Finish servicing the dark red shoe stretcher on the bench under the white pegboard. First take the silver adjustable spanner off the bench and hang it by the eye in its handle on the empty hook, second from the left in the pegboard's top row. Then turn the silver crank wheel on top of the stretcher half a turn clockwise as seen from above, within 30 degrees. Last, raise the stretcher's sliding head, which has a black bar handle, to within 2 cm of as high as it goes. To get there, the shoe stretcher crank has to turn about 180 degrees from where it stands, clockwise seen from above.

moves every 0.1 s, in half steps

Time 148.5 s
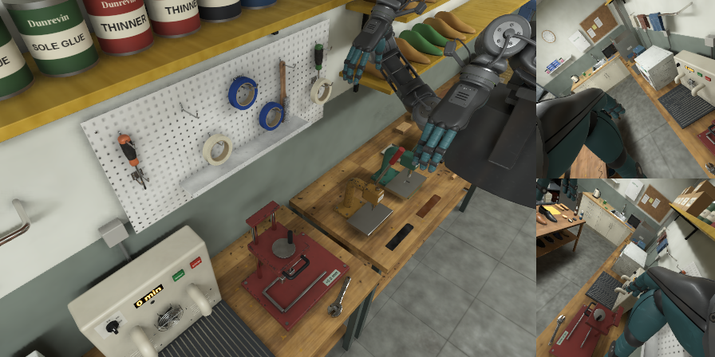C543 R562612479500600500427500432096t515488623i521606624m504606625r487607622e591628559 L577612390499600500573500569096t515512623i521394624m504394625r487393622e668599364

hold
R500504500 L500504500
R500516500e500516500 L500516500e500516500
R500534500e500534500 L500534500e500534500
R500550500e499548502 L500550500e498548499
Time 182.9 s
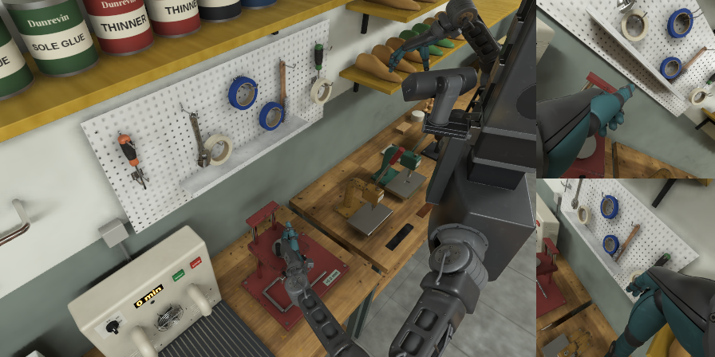C543 R613637529500600500408500539096t515488623i521606624m504606625r487607622e698653535 L515736430556524579581504441000t564404580i523436595m505434600r487438595e550703303

hold
hold
hold
Lt502503501i500499503
Lt511521513i500494517m500496506r500503499
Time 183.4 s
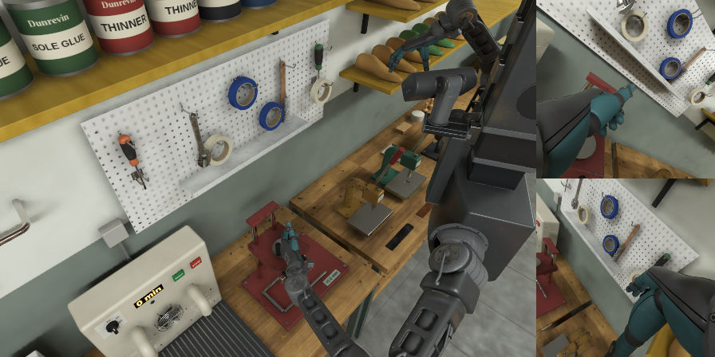C543 R613637529500600500408500539096t515488623i521606624m504606625r487607622e698653535 L515736430557524579581504441000t565405580i522436596m505434600r487438595e550703303

Lt507552532i500478529m500485517r501510493
Lt480578541i501464524m500473521r502515485
Lt443583529i501468509m501467516r502516479
Lt446557512m501477507r501510482
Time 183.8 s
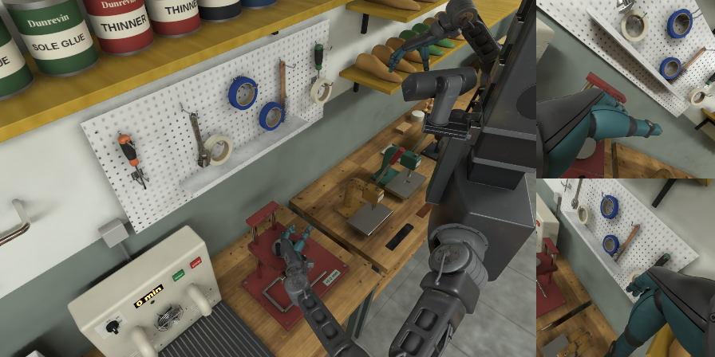C543 R613637529500600500408500539096t515488623i521606624m504606625r487607622e698653535 L515736430557524579580504441045t562468620i523404626m505412621r488451583e550703303

Lt468530499i500495499m501488502r501505490
Lt489512497m500496500r500501495
Lt496504499i500499500r501502496
L501500498499500502500t497494501i500506501m500504500
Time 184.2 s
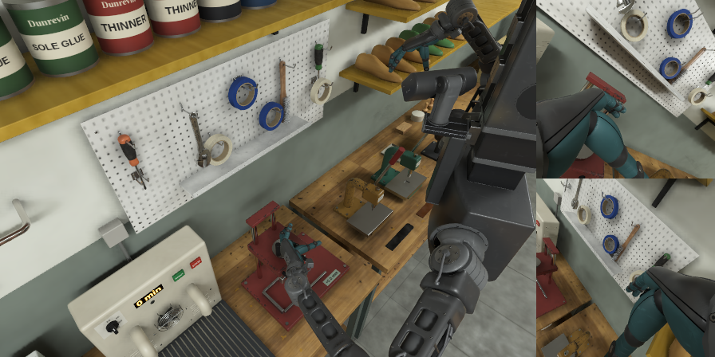C543 R613637529500600500408500539096t515488623i521606624m504606625r487607622e698653535 L515736430557524579580504441096t516512623i523394624m506394625r490459568e550703303

L504506491497496510500t499488501i500514501m500512500r500501498
L509512482497490520500t500486501i500514501m500512500
L512518474497486530500i500511500m500512500
L513518472498484533500t500495500i500511500m500512500
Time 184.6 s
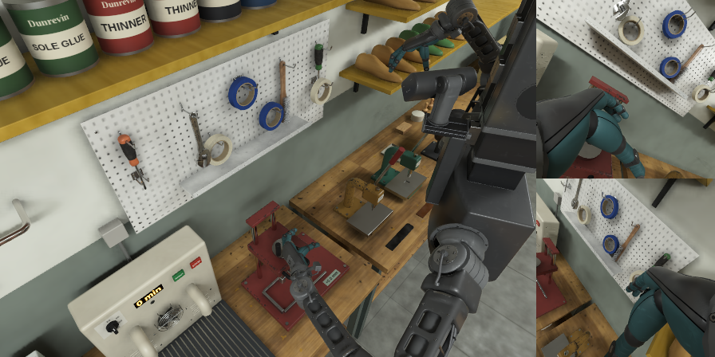C543 R613637529500600500408500539096t515488623i521606624m504606625r487607622e698653535 L516738428551530581582511444077t515500625i523409626m506406625r490460566e554702300

L513520472497484535500i500510500m500512500
L515520474496484532500t499498498i500511500m500512500
L514518478497486530500t500491500i500511500m500512500
L513518480497488528500t500489500i500505500m500505500e536512482
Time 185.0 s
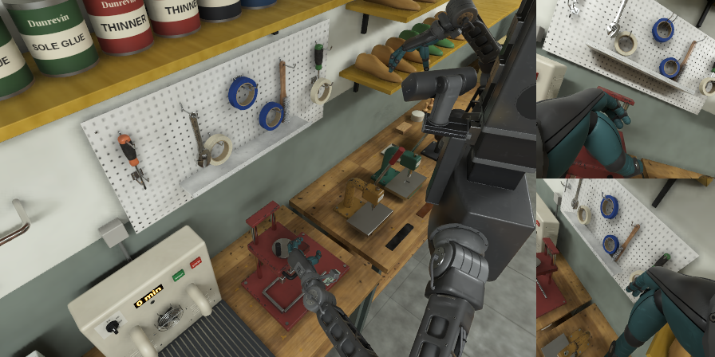C543 R613637529500600500408500539096t515488623i521606624m504606625r487607622e698653535 L518742422531543585583531454054t515493625i523424626m506423625r490460566e562704294

L513518480495490526500t500489500i500504500m500505500e536514485
L511516478495488526500t500490500e544522485
L513518480497488528500t500493499i500506499m500506499r500500499e555538486
L512520481497486530500t500498500i500501500m500501500r501500500e566550489
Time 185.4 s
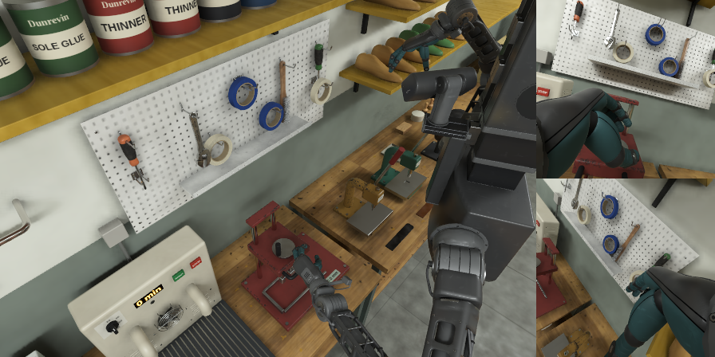C543 R613638529500600500408500539096t515488623i521606624m504606625r487607622e698653535 L520746418516550585580545459036t515480624i523429626m506429625r490460566e571708291

L511522478498486533500t501492499i500504499m500504499e579562494
L511526478497484535500t500499500i500498500m500498500r500500501e589570501
L512530481495482536500e593572509
L511528486495482536500e588568518
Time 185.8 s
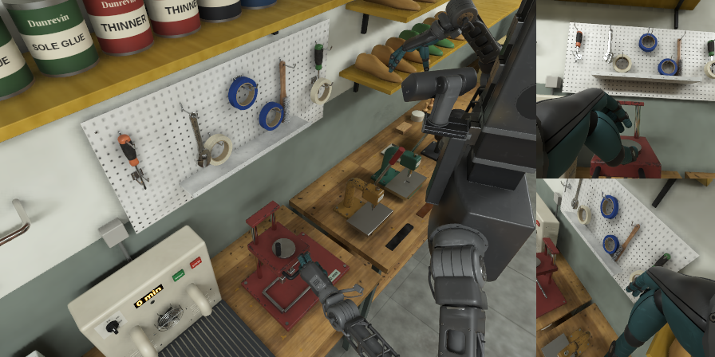C543 R613638529500600500408500539096t515488623i521606624m504606625r487607622e698653535 L521751414494553584571562466032t515477624i523430625m506429625r490460566e587721291

L508530489494484535500e585564526
L507532490495484534500e579558531
L506534495497484535500
L507536498497484535500
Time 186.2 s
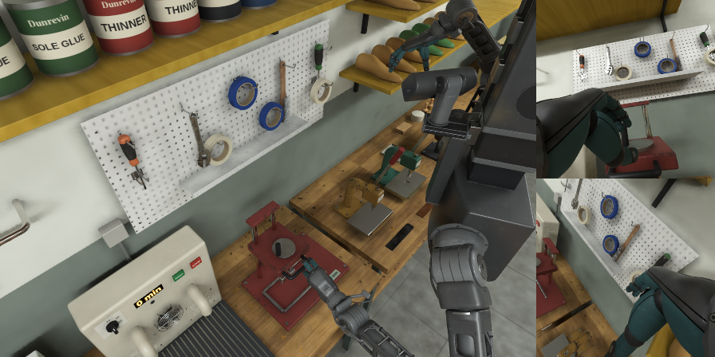C543 R613637529500600500408500539096t515488623i521606624m504606625r487607622e698653535 L522757412471552581558576472034t515478624i523429625m506428625r490460566e604733297

L504538501495484536500
L502538504497484535500
L501538506497484535500
L498538506497484535500
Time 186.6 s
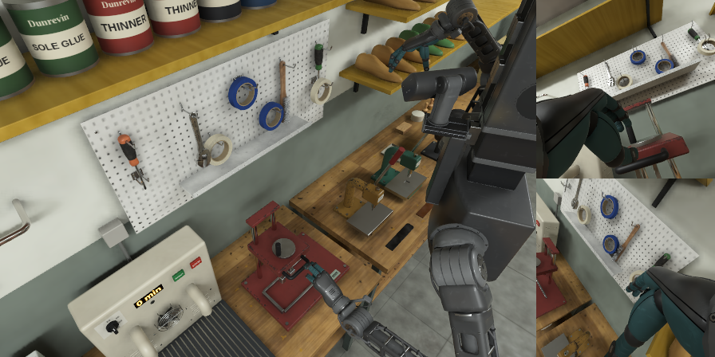C543 R613637529500600500408500539096t515488623i521606624m504606625r487607622e698653535 L522765412450544575541588475034t515478624i523429625m506428625r490460566e614743307

L498542509497484535500
L491540516496486529500
L481532526497492518500
L476520525498496509500
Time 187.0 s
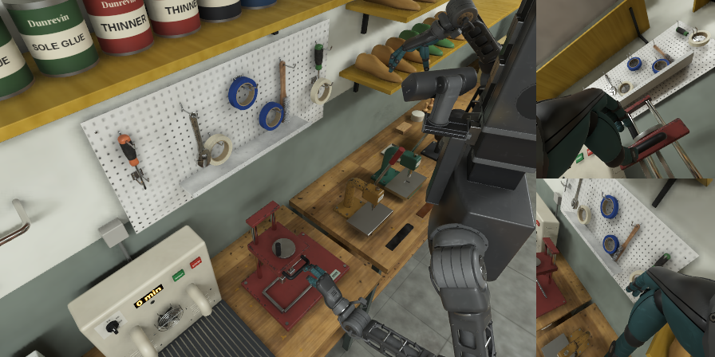C543 R613637529500600500408500539096t515488623i521606624m504606625r487607622e698653535 L519772415436535568525594476034t515478624i523429625m506428625r490460566e618751318

L486510515
hold
hold
hold
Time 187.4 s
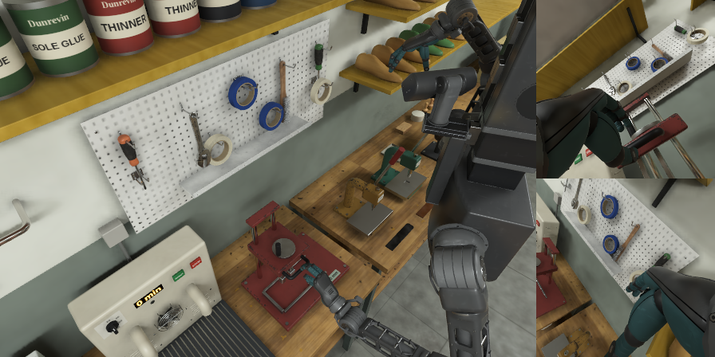C543 R613637529500600500408500539096t515488623i521606624m504606625r487607622e698653535 L518773417435534568523594476034t515478624i523429625m506428625r490460566e616752320

L490506510t500496500i500504500m500504500
L480514520
L475516526t500496500i500505500m500504500
L478516523t500497500i500501500m500501500r500500499
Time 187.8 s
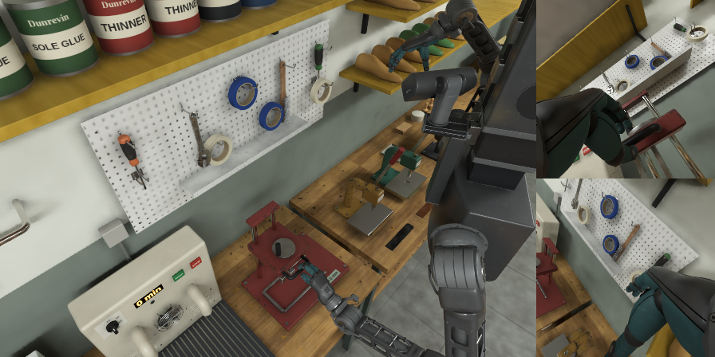C543 R613637529500600500408500539096t515488623i521606624m504606625r487607622e698653535 L514775420435534568523594476026t515474624i523433625m506432625r490460566e613755323

L485512514t501487497i500506498m500506498r500500497
Lt500497500i500502500m500502500r500500499
Lt501490498i499506499m500505499r500500498
Lt500501500i500499500m500499500r500500501
